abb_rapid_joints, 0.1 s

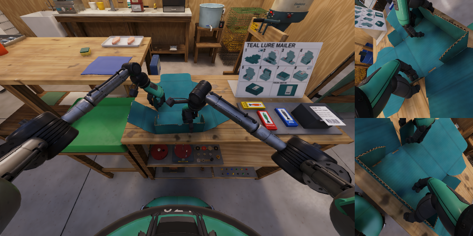R joints 48 27 -54 102 39 -93 41, 454 -54 31, -34 -8 -94, 91 21 -35, 69, tips 15 4 125, 23 88 125, 6 89 125, -10 41 63, -21 39 57. L joints 62 26 -54 68 73 -75 -59, 586 119 45, 13 20 -97, -8 98 19, 16, tips 15 -32 124, 23 -63 126, 6 -63 125, -10 -40 66, -21 -39 60. Torso joints 285. Base. Head 0 46. Camera 114 0 495, 64 0 -77, 0 -100 0
T_ROB_R: MoveAbsJ [47.6,26.6,-53.8,102.0,39.4,-93.3,41.3], vmax, fine, tool0;
T_ROB_R: g_MoveTo 69.0;
T_ROB_R: Set_thumb [15.5,4.4,124.5];
T_ROB_R: Set_index [23.3,88.3,124.7];
T_ROB_R: Set_middle [6.1,88.6,124.8];
T_ROB_R: Set_ring [-9.8,41.1,62.6];
T_ROB_R: Set_little [-21.5,39.3,56.9];
T_ROB_L: MoveAbsJ [62.4,26.4,-53.6,68.5,73.2,-75.5,-59.5], vmax, fine, tool0;
T_ROB_L: g_MoveTo 16.0;
T_ROB_L: Set_thumb [15.0,-31.8,124.3];
T_ROB_L: Set_index [23.3,-62.9,125.6];
T_ROB_L: Set_middle [6.4,-62.7,125.4];
T_ROB_L: Set_ring [-9.6,-40.0,66.0];
T_ROB_L: Set_little [-21.4,-38.7,59.7];
Set_torso [285.5];
Set_base [0.0,0.0,0.0];
Set_head [-0.1,45.7];

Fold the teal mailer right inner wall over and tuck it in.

T_ROB_R: MoveAbsJ [47.6,26.1,-54.3,100.6,40.1,-94.0,40.7], vmax, fine, tool0;
T_ROB_R: g_MoveTo 64.3;
T_ROB_R: Set_thumb [15.5,7.5,124.5];
T_ROB_R: Set_index [23.4,87.1,125.0];
T_ROB_R: Set_middle [6.1,86.2,124.8];
T_ROB_R: Set_ring [-9.8,41.2,62.8];
T_ROB_R: Set_little [-21.2,39.3,57.2];
T_ROB_L: MoveAbsJ [62.5,26.1,-53.6,68.1,73.2,-75.5,-59.6], vmax, fine, tool0;
T_ROB_L: g_MoveTo 7.4;
T_ROB_L: Set_thumb [15.0,-35.8,124.3];
T_ROB_L: Set_index [23.3,-56.9,125.6];
T_ROB_L: Set_middle [6.4,-57.7,125.4];
T_ROB_L: Set_ring [-9.7,-40.1,66.2];
T_ROB_L: Set_little [-21.2,-38.5,59.7];
Set_base [-0.2,0.0,0.0];
